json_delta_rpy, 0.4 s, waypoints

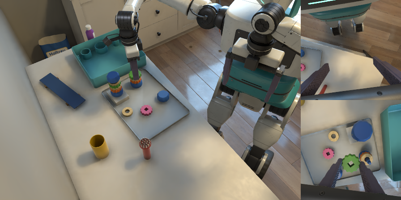R 328 -438 156, 0 0 -100, -67 -74 0, 51. L 305 16 294, 0 0 -100, 0 100 0, 128. Base. Camera 915 126 946, -49 -41 -77, -57 82 -7

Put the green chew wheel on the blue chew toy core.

{"right": {"position": {"x": -48.2, "y": -46.5, "z": -12.3}, "rotation": {"roll": -0.1, "pitch": -0.2, "yaw": -2.6}, "grip": 0.32}, "left": {"position": {"x": -0.8, "y": 0.5, "z": 0.0}, "rotation": {"roll": 0.0, "pitch": -0.1, "yaw": 0.0}}, "base": {"forward": -0.2, "left": 0.1, "turn_left": 0.0}}
